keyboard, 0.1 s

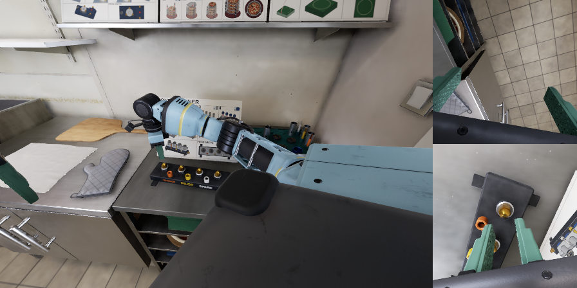R -229 415 502, 0 100 0, -35 0 94, 28. L -314 197 95, 0 100 0, -57 0 -82, 110. Base. Head -55 36. Camera 537, 0 59 81, 100 0 0

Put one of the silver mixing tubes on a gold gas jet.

R> r6
